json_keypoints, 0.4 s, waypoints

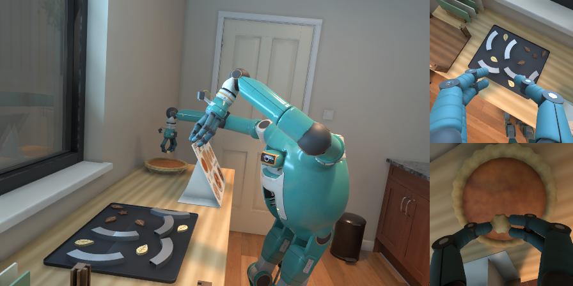R 487 -592 114, 4 -3 -100, -71 -70 0, 25, tips 0 -23 129, 12 19 130, -12 19 130. L 577 241 345, 54 2 -84, 1 -100 -1, 44, tips 0 31 146, 12 -30 146, -12 -30 146. Base. Camera 850 1132 496, -35 -92 -17, -94 34 10
{"right": {"points": [483.2, -587.7, 234.3, 503.4, -576.2, 114.5, 471.6, -607.4, 114.4], "thumb": [0.0, -22.9, 129.2], "index": [11.5, 18.7, 130.2], "middle": [-11.5, 18.7, 130.2]}, "left": {"points": [512.0, 239.5, 446.1, 577.4, 209.7, 344.9, 576.6, 273.3, 345.6], "thumb": [0.0, 31.1, 145.6], "index": [11.5, -29.7, 146.5], "middle": [-11.5, -29.7, 146.5]}, "base": [0.0, 0.0, 0.000]}

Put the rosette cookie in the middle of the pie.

{"right": {"points": [489.2, -595.6, 184.1, 497.9, -588.4, 63.7, 474.9, -607.5, 64.7], "thumb": [0.0, -19.1, 127.6], "index": [11.5, 16.7, 129.3], "middle": [-11.5, 16.6, 129.3]}, "left": {"points": [511.4, 240.8, 445.4, 577.5, 209.6, 345.0, 576.9, 273.6, 345.1], "thumb": [0.0, 31.4, 145.7], "index": [11.5, -30.0, 146.5], "middle": [-11.5, -30.0, 146.5]}, "base": [0.1, 0.1, 0.000]}
